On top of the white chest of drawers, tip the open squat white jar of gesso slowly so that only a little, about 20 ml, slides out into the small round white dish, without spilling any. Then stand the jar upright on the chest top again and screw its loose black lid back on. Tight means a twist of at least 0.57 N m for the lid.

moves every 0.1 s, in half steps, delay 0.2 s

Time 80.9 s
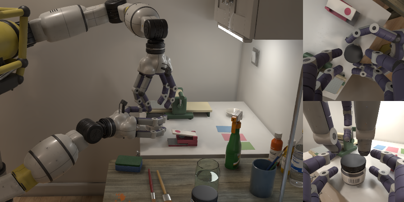C520 R502655600576512564565500424103t529435734i529564734m471564735r471436734e348680476 L504631602500600499414500449068t530547735i529453735m471453735r471547735e451539708

R438492447 L500484500
R437480446 L500496500
R444466451
R454460460
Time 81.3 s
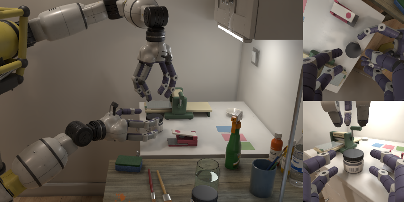C520 R490654590576512564564500423103t529435734i529564734m471564735r471435734e337683467 L504623602500600499414500448068t530547735i529453735m471453735r471547735e451537708

R470468476
R483478486
R494490492
R499496498
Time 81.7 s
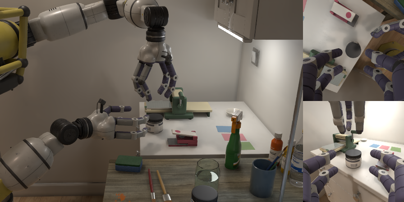C520 R481647583576512564565500424103t529435734i529564734m471564735r471435734e333683461 L504623602500600499414500448068t530547735i529453735m471453735r471547735e451537708

hold
hold
hold
hold
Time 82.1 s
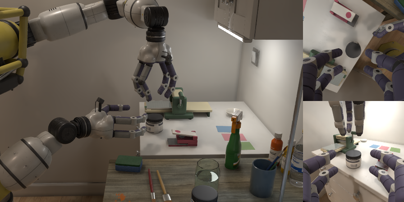C520 R481646582576512564565500424103t529435734i529564734m471564735r471435734e333683460 L504623602500600499414500448068t530547735i529453735m471453735r471547735e451537708

hold
hold
hold
hold
